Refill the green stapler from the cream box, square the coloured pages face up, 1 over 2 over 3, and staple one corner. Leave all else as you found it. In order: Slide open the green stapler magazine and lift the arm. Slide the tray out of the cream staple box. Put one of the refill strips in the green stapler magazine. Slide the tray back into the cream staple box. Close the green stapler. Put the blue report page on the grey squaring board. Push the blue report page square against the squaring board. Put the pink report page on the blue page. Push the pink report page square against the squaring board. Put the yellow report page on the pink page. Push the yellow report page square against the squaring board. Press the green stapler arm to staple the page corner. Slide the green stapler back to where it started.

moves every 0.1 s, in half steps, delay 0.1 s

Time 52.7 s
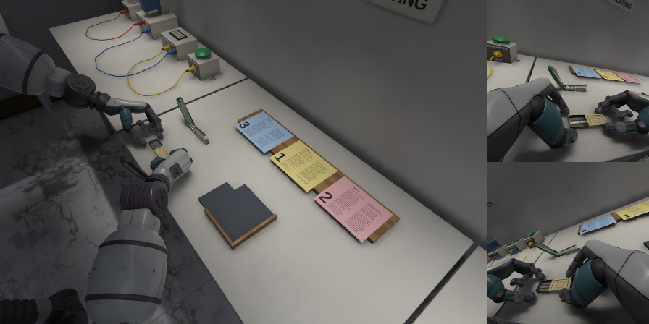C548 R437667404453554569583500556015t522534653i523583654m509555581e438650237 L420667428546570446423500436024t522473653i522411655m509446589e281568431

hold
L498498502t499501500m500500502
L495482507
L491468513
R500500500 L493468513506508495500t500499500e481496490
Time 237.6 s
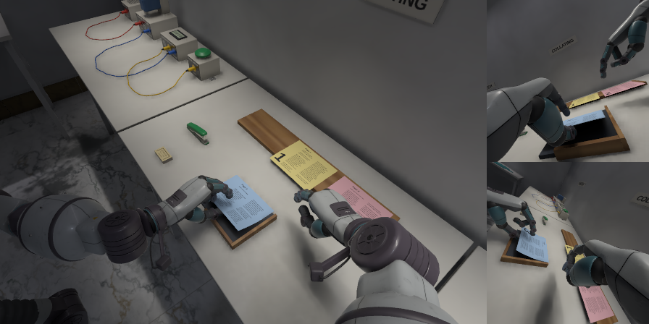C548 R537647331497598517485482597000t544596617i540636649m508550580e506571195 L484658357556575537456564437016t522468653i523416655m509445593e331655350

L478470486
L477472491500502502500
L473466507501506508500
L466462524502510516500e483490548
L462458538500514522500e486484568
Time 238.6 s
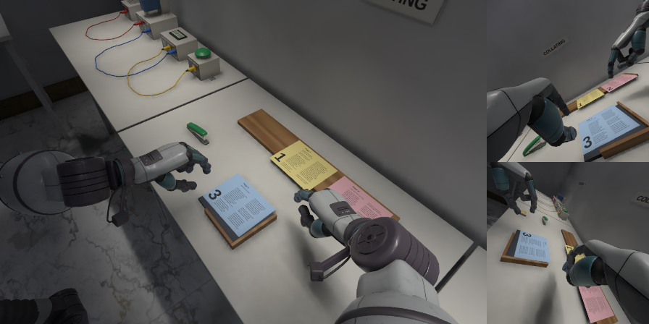C548 R537647331497598517485482597000t544596617i540636649m508550580e506571195 L468640366541586530431551448017t521468654i523416655m509445593e325648372

hold
hold
R465514492
R428530484e489492471
R409540478e486488465
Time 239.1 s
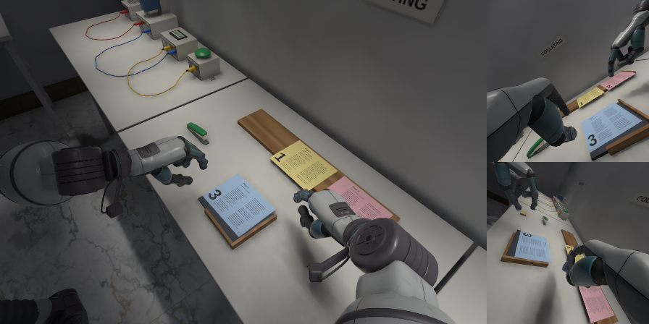C548 R532649330497598517485483597000t544596617i540636649m508550580e504571192 L467639367540587530430550448017t521468654i523416655m509445593e325648372

R411536480e485494470
R411536480
R413540480
R428540482
R446540486
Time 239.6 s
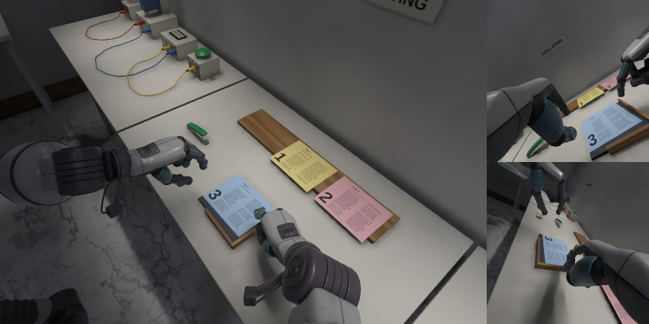C548 R509659324497598517485482597000t544596617i540636649m508550580e500571185 L467639367540587530431550448017t521468654i523416655m509445593e325648372

R471538495
R490538499
R500526500
hold
hold
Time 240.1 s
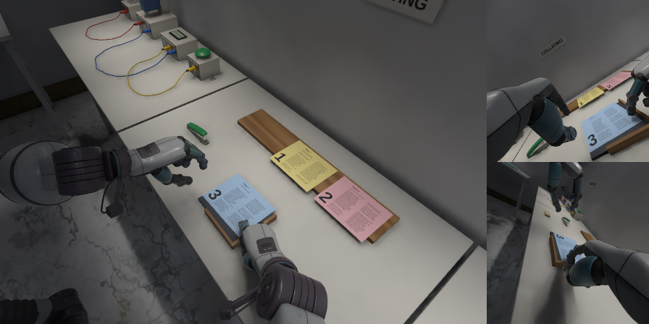C548 R504667323497598518485482597000t544596617i540636649m508550580e499574186 L467639367540587530431550448017t521468654i523416655m509445593e325648372

hold
R500500500
R500504500
R500506500
R500508500
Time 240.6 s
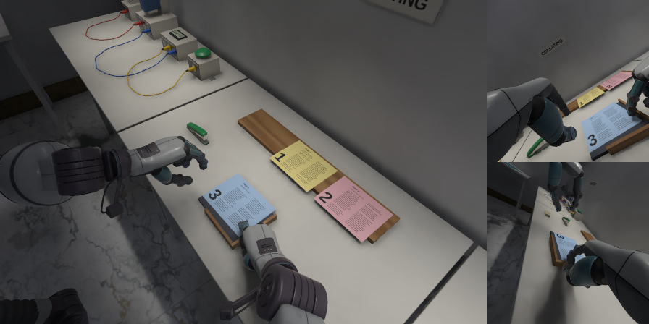C548 R504668323497598517485482597000t544596617i540636649m508550580e499574186 L467639367540587530431550448017t521468654i523416655m509445593e325648372

R500508500
R500510500
R500510500
R500510500
R500508500
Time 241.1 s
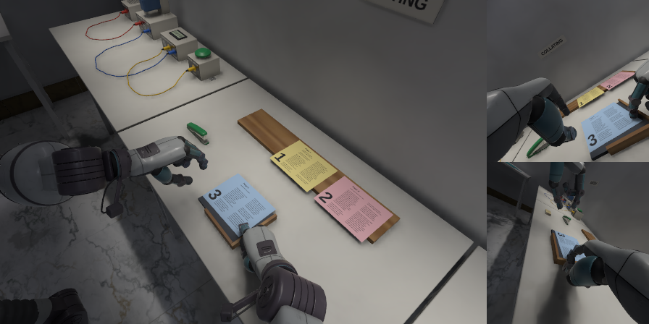C548 R504670323497598518485482597000t544596617i540637649m508550580e499575186 L467639367540587530431550448017t521468654i523416655m509445593e325648372

R500500500i500499501
hold
hold
hold
Ri500498500
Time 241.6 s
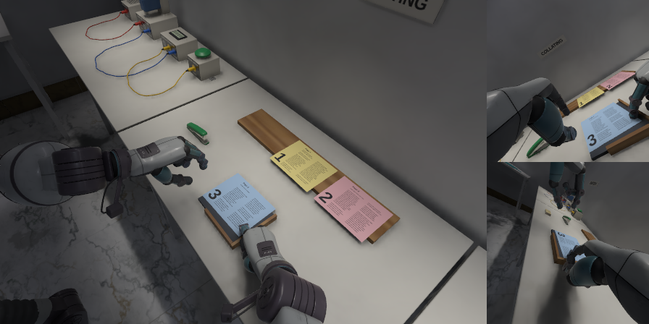C548 R504670323497598518485482597000t544596617i540636649m508550580e499575186 L467639367540587530431550448017t521468654i523416655m509445593e325648372

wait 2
Ri500499501
hold
R498500496
R493502491
R493502489
R493500489
R495502489
